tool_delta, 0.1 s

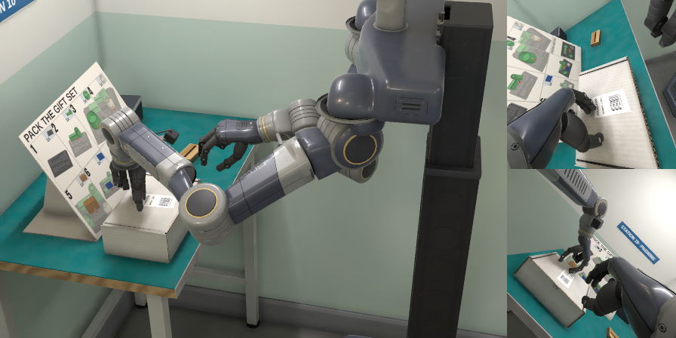R -115 887 1494, -54 83 11, -84 -54 -2, 24, tips 15 27 124, 24 66 125, 7 66 125, -10 40 66, -21 39 59. L -285 956 1450, 4 98 -20, 17 -20 -96, 46, tips 15 -16 124, 24 -77 125, 7 -77 125, -10 -40 66, -22 -39 60. Base. Camera 1057, -1 52 85, 100 3 0

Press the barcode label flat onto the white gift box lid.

R500500500500500500499t500500500i500500500r500500500l500500500 L501499503500500500501t500500500i500499500r500500500l500500499 B500500500
